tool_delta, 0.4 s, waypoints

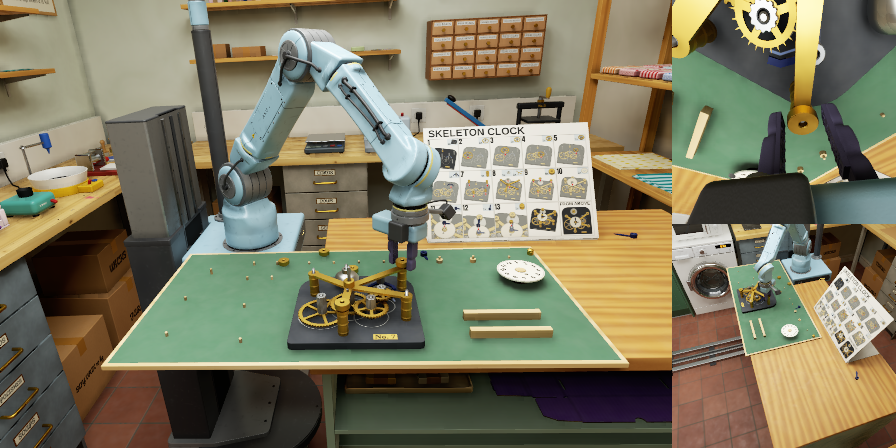R 121 394 752, 0 100 0, -68 0 73, 32. Base. Camera 482, -2 38 93, 100 5 0

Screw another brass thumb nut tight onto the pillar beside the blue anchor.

R487507499500500390500 B500500500
